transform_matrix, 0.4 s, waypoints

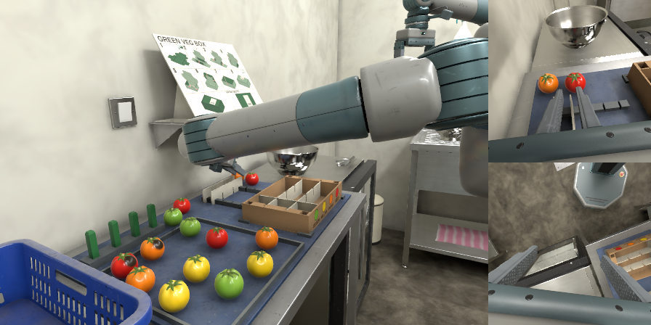R 490 -255 380, 0 0 -100, 0 100 0, 128. L 845 222 82, 42 -72 -56, -86 -51 1, 26. Base. Camera -189 709 405, 87 -43 -24, -46 -89 -5
right matrix: -1.000 0.001 -0.003 0.490 0.001 1.000 -0.001 -0.255 0.003 -0.001 -1.000 0.380; gripper: 0.128
left matrix: 0.293 -0.860 0.418 0.845 -0.476 -0.511 -0.716 0.222 0.829 0.011 -0.559 0.082; gripper: 0.026
base: 0.000 0.000 0.000

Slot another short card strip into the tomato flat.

right matrix: -1.000 0.001 -0.002 0.490 0.001 1.000 -0.001 -0.255 0.002 -0.001 -1.000 0.380
left matrix: 0.285 -0.859 0.426 0.845 -0.484 -0.512 -0.709 0.222 0.827 -0.004 -0.562 0.051
